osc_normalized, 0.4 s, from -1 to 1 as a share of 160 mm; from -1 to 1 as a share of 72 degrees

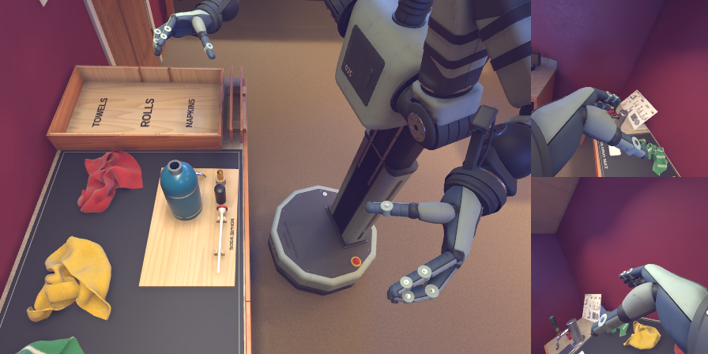R 514 -45 1295, 15 98 -16, 94 -9 33, 81, tips 13 -10 103, 18 89 104, 3 90 105, -11 90 102. L 364 443 1356, 93 -20 -30, -21 -98 0, 81, tips 13 10 103, 18 -89 104, 3 -89 105, -11 -90 102. Base. Camera 554 531 1701, -21 -51 -83, -95 29 6

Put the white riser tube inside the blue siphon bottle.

[-0.002, 0.005, 0.001, 0.000, 0.000, 0.000, -1.00, 0.000, 0.000, 0.000, 0.000, 0.000, 0.000, 0.000, 0.000, 0.000, 0.000, 0.000, 0.000, -0.002, 0.006, -0.001, 0.000, 0.000, 0.000, -1.00, 0.000, 0.000, 0.000, 0.000, 0.000, 0.000, 0.000, 0.000, 0.000, 0.000, 0.000, 0.000, 0.210, 0.107, 0.100]
